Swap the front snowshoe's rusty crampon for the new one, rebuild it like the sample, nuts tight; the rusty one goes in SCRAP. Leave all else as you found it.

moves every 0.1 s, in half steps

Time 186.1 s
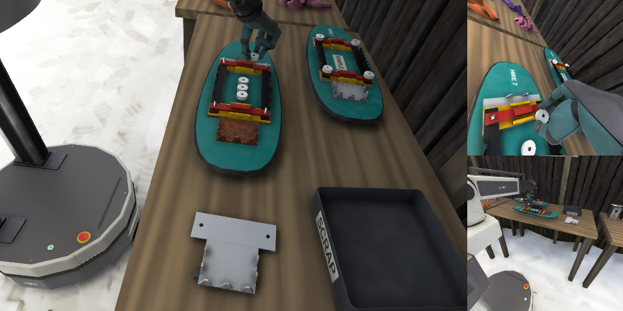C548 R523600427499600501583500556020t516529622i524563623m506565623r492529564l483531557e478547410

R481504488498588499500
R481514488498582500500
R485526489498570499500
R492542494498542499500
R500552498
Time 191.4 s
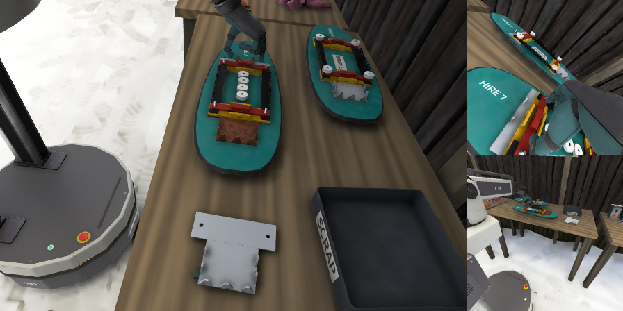C548 R519605434500600500600500492039t515508617i515588620m506536587r491532578l482532570e467551431

Rt500502496i500496493
R500500498t500501498i500497495
Rt500505498i500496500m500500498r500499499l501500500
Rt500502497i500499498m500500499l500500501
Rt500501500i500498500r500500499l500500501
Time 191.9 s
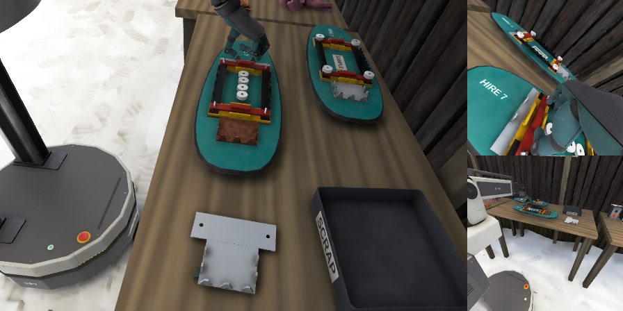C548 R519606434500600500600500493030t515514609i515582612m506536586r491531578l482532570e467552431

Rt501503500i501495498m500499498r500500497l501500498
Rt500499500i500501500m500500501r500500499l500501500
Rt500503499i500498500m500500499r500500499l501500500
Rt500498499i500503498m500501501r500500501l500500502
hold
R501502498
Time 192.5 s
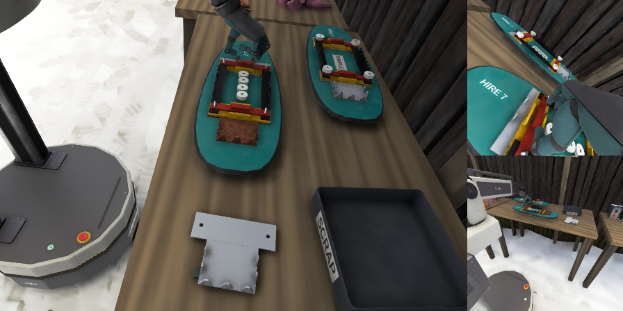C548 R519606434500600500600500493030t515515609i515582610m506537586r491531578l482532570e467552431

R501516498502502500500
R501530498
R500532498
R501524498
R500514500
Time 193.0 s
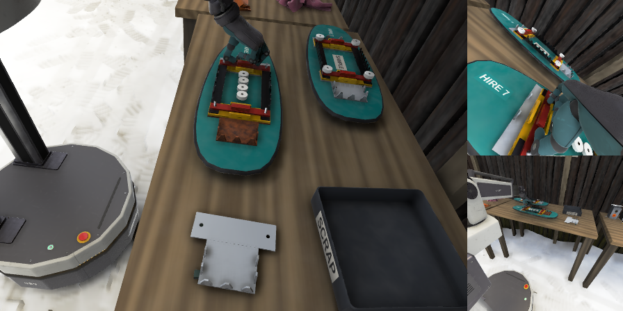C548 R519611434500600501600500492031t515514608i515582609m506537586r491531578l482532571e467556430

R500510500
Rt502498501
Rt503498501i500500501
Rt503501499i500498498
Rt503505497i501495496
hold
Rt503504498i501495498
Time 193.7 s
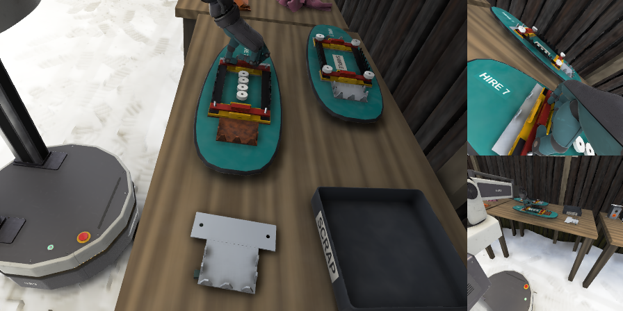C548 R519612434500600501600500492024t514519606i516578605m506537586r491531578l482532571e467557430

Rt502498501i501496500
Ri501495500
Rt502500500i500499500
Rt502504499i500497499m500499499r500500498l501500499
Rt502507498i500495498m501498496r500499496l501500497
Rt503508498i501492497l502499496
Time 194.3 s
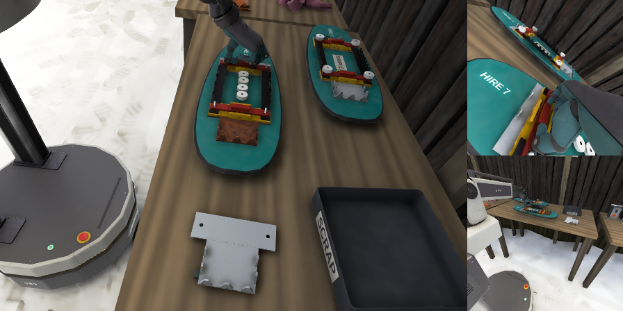C548 R519613434500600501600500492020t515521605i517576605m506535584r492531576l482532568e467557430

Rm500498496r500499496l502499496
Rt502508498i501492498m500498496r500499496l502500496
Rm500499496r500499496l501499496
R500496500m500499496r500499496l501499496
R500490500m500499496r500499496l501499496
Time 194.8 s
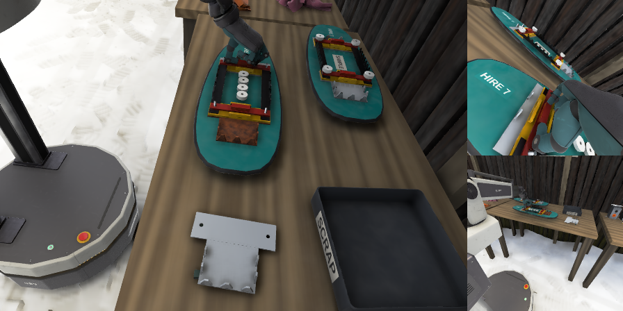C548 R519612434500600501600500492018t515521605i517575605m507533578r492529571l484530562e467557430

R502482500m500499496r500499496
R501476498m500499496r500499496l500500498
R500476498m500499496r500499496
R500480498
R502488500m500500497r500500496l500501499
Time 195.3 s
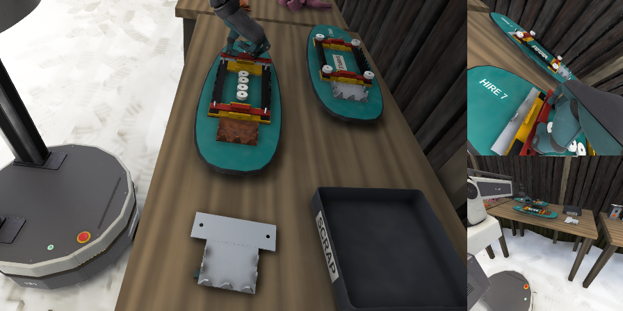C548 R519606434500600501600500492018t516521605i517575605m507532572r492528567l483530558e466552431

hold
R501500498
hold
R500498498
R500486498
R501474504
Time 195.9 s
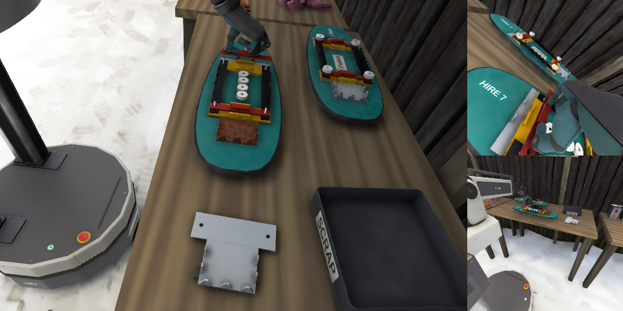C548 R519604434500600501600500492018t516521605i517575605m507532571r492528565l483531557e466551431

R506470532
R507474562504498501500
R507490581507496502500
R507510581507496502500
R506538550
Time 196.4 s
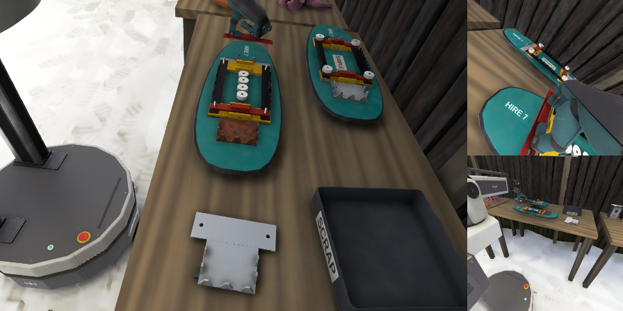C548 R520602452499600504600502494018t516521605i517575605m507532571r492528565l483531557e468548442

R504558517
R502556501t499508498m500500499r500501498l501500500
R500544498
R500530498
R501520498
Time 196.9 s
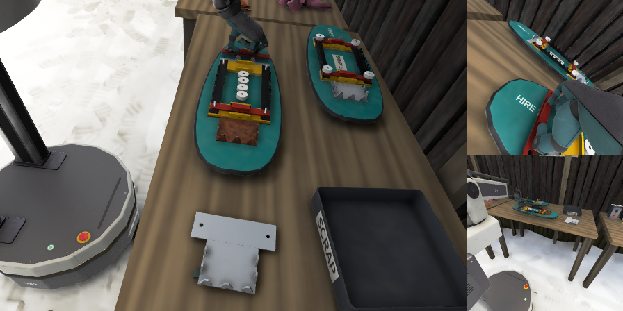C548 R520614454499600505600502494018t514521605i517575605m507532570r492529564l483531557e469558444

R501508498
hold
hold
Rt501504499i501496499r500500499
Rt501500500i500500499r500500501
Rt500499500i500501500r499500500
